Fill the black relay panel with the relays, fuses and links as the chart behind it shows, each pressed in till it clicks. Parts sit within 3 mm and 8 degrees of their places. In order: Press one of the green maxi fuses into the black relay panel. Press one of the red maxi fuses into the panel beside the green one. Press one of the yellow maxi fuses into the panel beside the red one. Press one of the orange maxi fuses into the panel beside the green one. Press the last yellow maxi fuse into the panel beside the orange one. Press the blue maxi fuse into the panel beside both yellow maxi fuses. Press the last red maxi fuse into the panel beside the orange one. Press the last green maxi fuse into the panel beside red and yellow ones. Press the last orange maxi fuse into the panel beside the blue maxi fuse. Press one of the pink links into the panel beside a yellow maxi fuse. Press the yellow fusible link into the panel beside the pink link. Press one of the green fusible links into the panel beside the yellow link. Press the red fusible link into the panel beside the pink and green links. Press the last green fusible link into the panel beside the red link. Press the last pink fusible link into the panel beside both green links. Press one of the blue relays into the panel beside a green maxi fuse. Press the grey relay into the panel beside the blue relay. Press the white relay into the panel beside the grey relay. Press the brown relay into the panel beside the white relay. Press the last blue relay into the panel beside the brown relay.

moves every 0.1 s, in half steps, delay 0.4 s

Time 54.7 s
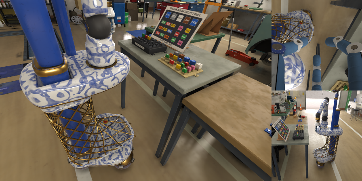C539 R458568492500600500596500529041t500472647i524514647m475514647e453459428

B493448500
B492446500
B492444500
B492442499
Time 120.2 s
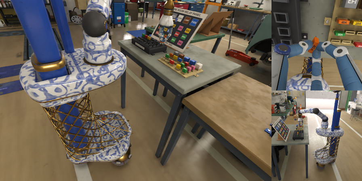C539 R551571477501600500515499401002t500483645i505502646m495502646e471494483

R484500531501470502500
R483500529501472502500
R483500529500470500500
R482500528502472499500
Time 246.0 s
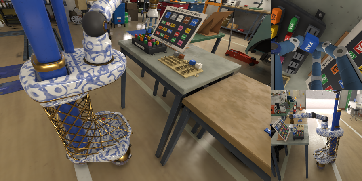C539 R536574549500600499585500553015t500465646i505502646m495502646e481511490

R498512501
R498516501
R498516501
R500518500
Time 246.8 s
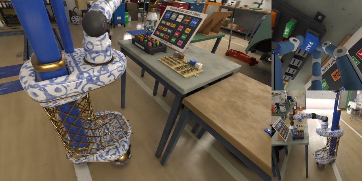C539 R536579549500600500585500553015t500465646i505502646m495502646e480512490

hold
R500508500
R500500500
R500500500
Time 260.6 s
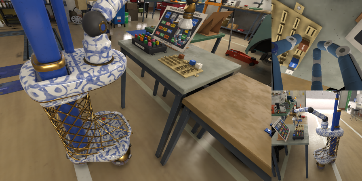C539 R583573474500600500585500553025t500459646i509505647m491506647e503497469

R556502408e552526444
R553512415e548530444
R546524426501500497500e545534451
R533540447
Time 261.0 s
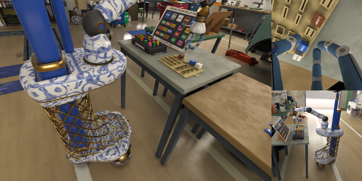C539 R596574454499600500585501553025t500459646i509505647m491506647e515500460

R519548467
R509546485
R504540495
R500530500
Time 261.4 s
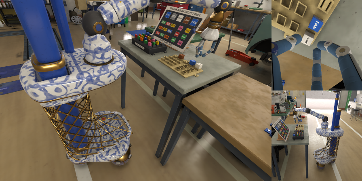C539 R607577437500600500585500553025t500459646i509505647m491506647e526507447

R500520500
R500510500
R500504500
hold
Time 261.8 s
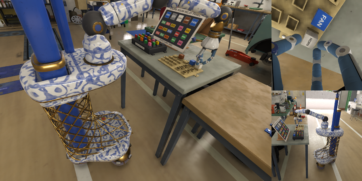C539 R609587434500600500584500554025t500459646i509505647m491506647e529512445

hold
Rt500502500i497498499m504497499
R498498501t500505500i495497499m506496499
Rm505497499
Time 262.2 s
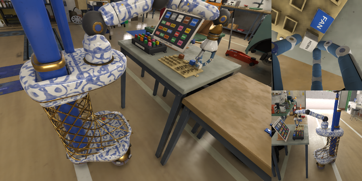C539 R609589434500600500584500554025t500459646i509505647m491506647e530513445

Rt500505500i496498500
Rt500505499i492496495m509495495
R497500499t500517495i479489484m522488484
Rt500527489i469483471m532482470
R500498500t500529488i468482469m533482467
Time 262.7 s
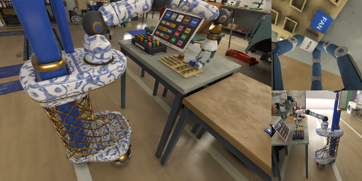C539 R608589434500600500584500554020t500462647i507503647m493503648e529513445

R501488502t500529488i468482469m534481468
R500476500i468482470
R500460500
R498446504
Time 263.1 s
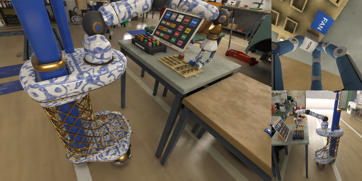C539 R608589434500600500584500553015t500464646i505502646m495502646e529513446

R489432516
R479428534
R463444558e464466541
R452468577
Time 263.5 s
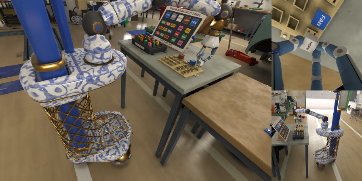C539 R608584434501600500584500554015t500464646i505502646m495502646e529511445

R446486588
R445496589
R445500589499500503500
R443500590e450488548
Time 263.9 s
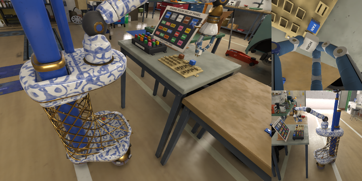C539 R602570444501600500585499553015t500464646i505502646m495502646e523503449

R445500589e450492548
R446500591
R446500588
R444498587
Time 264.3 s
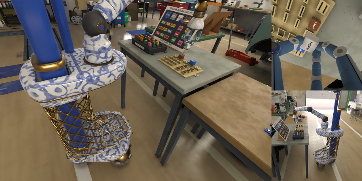C539 R590569463500600500585500553015t500464646i505502646m495502646e511497461

R445498589e456502532
R445500589e459508533
R446500588498500501500
R445498589
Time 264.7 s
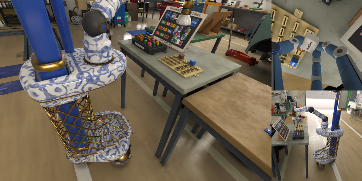C539 R578569483500600500585500553015t500464646i505502646m495502646e500494470

R445500589
R446500588
R449504584e475520525
R455508575e480524524
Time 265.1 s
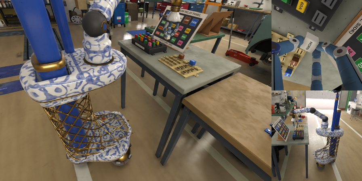C539 R565569502500600499585500553015t500464646i505502646m495502646e490495477

R464518560
R473526540
R485528521
R495526508
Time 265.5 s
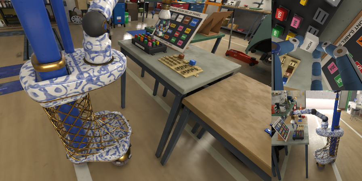C539 R553570521500600499585501553015t500464646i505502646m495502646e483498482

R500516500
R502504499
hold
hold
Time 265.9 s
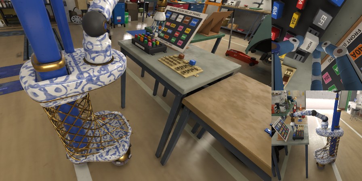C539 R548575528500600499585501553015t500464646i505502646m495502646e481502486

R502504499
R502508499503500501500
R500512500
R500514500500500500500
R500518500
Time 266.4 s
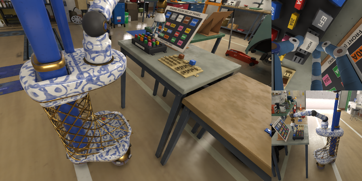C539 R548576528500600499585501553015t500464646i505502646m495502646e481503486

R499522498
R499524498
R498526501m533481468
R498526501t500528489
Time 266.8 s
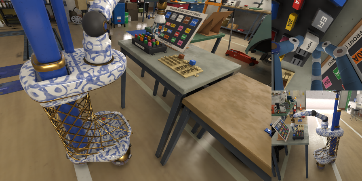C539 R549579529500600500585500553015t500464646i505502646m495502646e481503486

R500516500
R500508500
R500500500
R500500500
